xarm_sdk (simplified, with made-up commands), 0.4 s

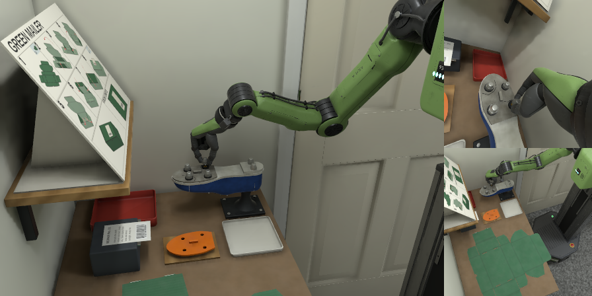R 520 -378 945, 1 0 -100, 67 -74 0, 5, tips 15 32 124, 16 59 125, 6 44 65, -10 41 57. Base. Camera 775 568 1494, -27 -84 -46, -95 31 0
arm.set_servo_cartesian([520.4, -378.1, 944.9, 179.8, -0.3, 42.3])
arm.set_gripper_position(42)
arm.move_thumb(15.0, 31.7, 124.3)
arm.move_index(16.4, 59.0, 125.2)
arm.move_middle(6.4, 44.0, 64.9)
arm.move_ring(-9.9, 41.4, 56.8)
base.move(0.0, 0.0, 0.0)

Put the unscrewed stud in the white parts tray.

arm.set_servo_cartesian([516.8, -343.1, 969.7, 179.8, -0.3, 47.9])
arm.set_gripper_position(0)
arm.move_thumb(15.8, 42.4, 121.4)
arm.move_index(17.3, 48.1, 121.1)
arm.move_middle(6.4, 45.0, 62.1)
arm.move_ring(-9.9, 42.7, 55.5)
base.move(-0.1, 0.0, 0.0)
